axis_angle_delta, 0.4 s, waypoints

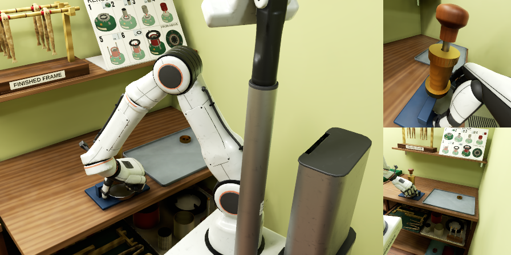R 555 -20 38, 36 -9 -93, -20 -98 2, 78, tips 22 -2 176, 21 134 178, 9 62 105, -14 58 92, -31 56 84. Base. Camera -371 759 923, 54 -69 -47, -78 -62 2

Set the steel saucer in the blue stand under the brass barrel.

position: -2.8 0.6 0.0; rotation: 0.44 0.04 0.90 0.6; gripper: 7.2; thumb: 0.0 0.5 0.0; index: 0.1 -0.3 0.1; middle: 0.0 0.0 0.1; ring: 0.0 0.0 0.1; little: 0.1 0.0 0.0
base: 0.0 0.0 0.0
